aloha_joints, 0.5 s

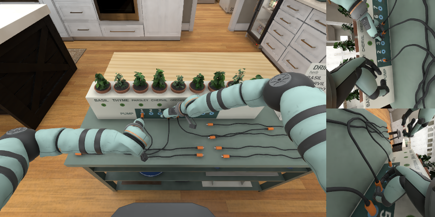R joints 89 30 -119 75 62 1 -2, 563 -28 828, 48 0 -88, 0 100 0, 2, tips 16 29 91, 15 50 92, 6 37 53. L joints 55 40 -75 120 49 -124 89, 443 134 897, 29 57 -77, -89 45 0, 8, tips 14 -25 90, 15 -54 91, 5 -37 62. Torso joints 286. Base. Head 0 45. Camera 117 1 1411, 65 0 -76, 0 -100 0
[0.967, 0.691, -1.309, 2.098, 0.863, -2.165, 1.549, 0.10, 0.014, -0.025, 0.090, 0.015, -0.054, 0.091, 0.005, -0.037, 0.062, 1.549, 0.529, -2.073, 1.301, 1.086, 0.023, -0.040, 0.03, 0.016, 0.029, 0.091, 0.015, 0.050, 0.092, 0.006, 0.037, 0.053, 0.286, 0.000, 0.000, 0.000, 0.000, 0.778]

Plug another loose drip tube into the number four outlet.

[0.969, 0.691, -1.309, 2.094, 0.862, -2.159, 1.546, 0.10, 0.014, -0.025, 0.090, 0.015, -0.053, 0.091, 0.005, -0.037, 0.062, 1.544, 0.522, -2.090, 1.278, 1.040, 0.079, -0.082, 0.00, 0.017, 0.046, 0.079, 0.019, 0.033, 0.081, 0.006, 0.038, 0.052, 0.286, 0.000, 0.000, 0.000, -0.001, 0.777]
